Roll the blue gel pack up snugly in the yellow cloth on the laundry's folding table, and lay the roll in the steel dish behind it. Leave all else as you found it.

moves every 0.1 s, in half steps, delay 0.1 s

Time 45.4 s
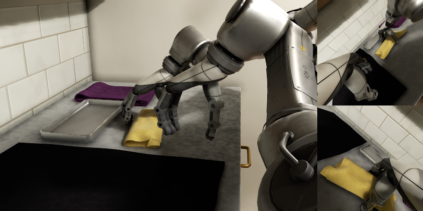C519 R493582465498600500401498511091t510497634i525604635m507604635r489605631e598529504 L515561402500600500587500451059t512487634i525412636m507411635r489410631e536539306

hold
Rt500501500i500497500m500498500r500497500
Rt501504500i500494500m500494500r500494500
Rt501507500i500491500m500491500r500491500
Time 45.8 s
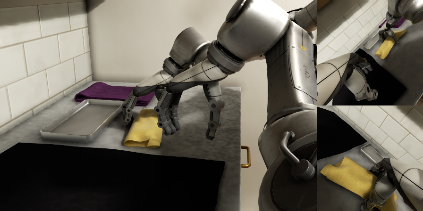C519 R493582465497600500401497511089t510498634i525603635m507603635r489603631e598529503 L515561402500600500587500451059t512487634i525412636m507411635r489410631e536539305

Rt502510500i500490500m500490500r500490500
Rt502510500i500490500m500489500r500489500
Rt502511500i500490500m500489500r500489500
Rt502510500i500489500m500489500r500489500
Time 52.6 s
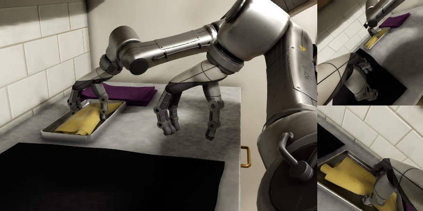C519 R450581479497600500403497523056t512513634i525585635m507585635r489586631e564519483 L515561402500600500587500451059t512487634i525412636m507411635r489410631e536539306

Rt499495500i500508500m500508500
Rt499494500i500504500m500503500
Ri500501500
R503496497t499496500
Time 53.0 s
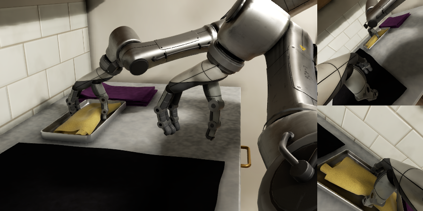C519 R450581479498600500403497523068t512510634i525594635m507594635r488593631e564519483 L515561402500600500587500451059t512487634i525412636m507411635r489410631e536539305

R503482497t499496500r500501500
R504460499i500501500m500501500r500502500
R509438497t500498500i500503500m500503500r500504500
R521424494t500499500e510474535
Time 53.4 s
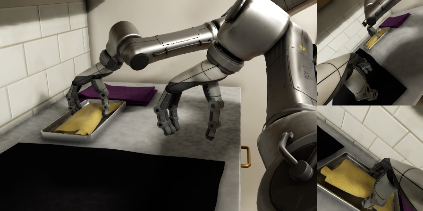C519 R450576479497600500403497523072t511506634i525594635m507594635r488595631e565518484 L515561402500600500587500451059t512487634i525412636m507411635r489410631e536539305

R547424485e528482549
R572432477500500500500i500501500m500501500e547494557
R593450471500500500500e560506555
R604464470500500500500e566510550
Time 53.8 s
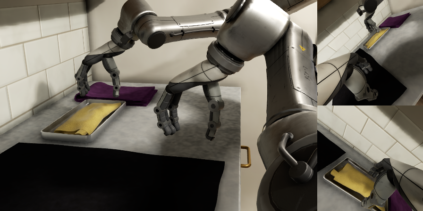C519 R461562475496600501403496524075t511505634i525596635m507596635r488597631e572516495 L515561402500600500587500451059t512487634i525412636m507411635r489410631e536539305

R609476468
R607480467500500500500
R591480470
R571478476
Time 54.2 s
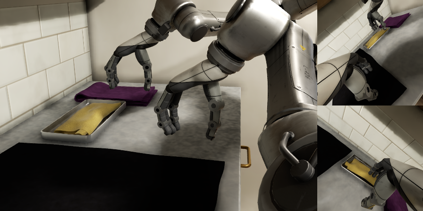C519 R483556469494600502403494524075t511505634i525597635m507597635r488597631e587519505 L515561402500600500587500451059t512487634i525412636m507411635r489410631e536539305

R540484486
R517494493
hold
hold
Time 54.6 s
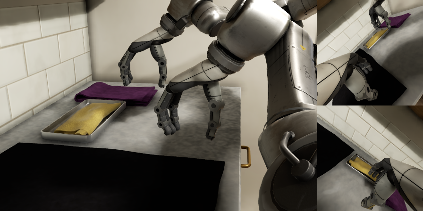C519 R490554467495600501403495524075t511505634i525597635m507597635r488597631e592519508 L515561402500600500587500451059t512487634i525412636m507411635r489410631e536539305

R501498498
hold
hold
hold
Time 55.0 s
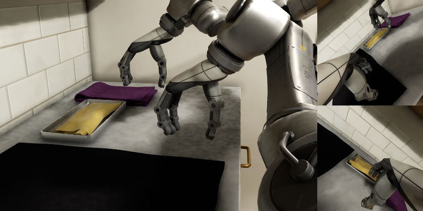C519 R490554467495600501403495524075t511505634i525597635m507597635r488597631e592519508 L515561402500600500587500451059t512487634i525412636m507411635r489410631e536539306

hold
hold
hold
hold
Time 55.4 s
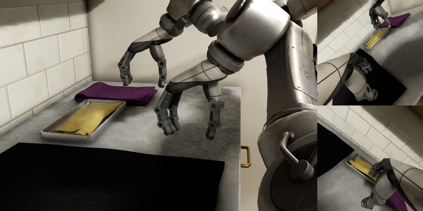C519 R490554467495600501403495524075t511505634i525597635m507597635r488597631e592519508 L515561402500600500587500451059t512487634i525412636m507411635r489410631e536539306

done
